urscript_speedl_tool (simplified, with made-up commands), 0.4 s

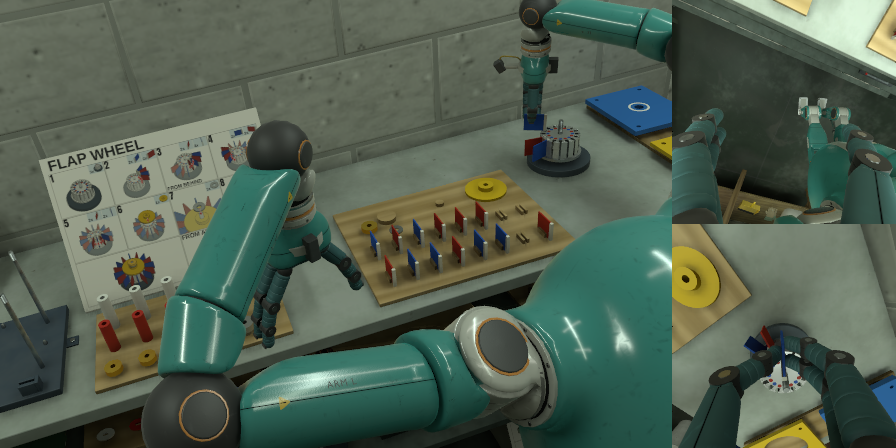R 348 657 1283, 1 100 7, 25 -7 97, 0, tips 0 -9 145, 12 7 146, -12 6 146. L -108 569 634, 0 100 0, 82 0 58, 126, tips 0 75 145, 12 -74 147, -12 -74 147. Base. Camera 777, -7 57 82, 99 13 0

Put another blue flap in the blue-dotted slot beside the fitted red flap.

right: speedl(in_tool([-0.001, 0.002, 0.008, 0.00, 0.00, -0.01]), a=5)
right: rq_move(255)
right: set_thumb([0.000, 0.000, 0.000])
right: set_index([0.000, 0.000, 0.000])
right: set_middle([0.000, 0.000, 0.000])
left: speedl(in_tool([0.000, 0.000, 0.000, 0.00, 0.00, 0.00]), a=5)
left: rq_move(0)
left: set_thumb([0.000, 0.000, 0.000])
left: set_index([0.000, 0.000, 0.000])
left: set_middle([0.000, 0.000, 0.000])
set_base([0.000, 0.000, 0.000])
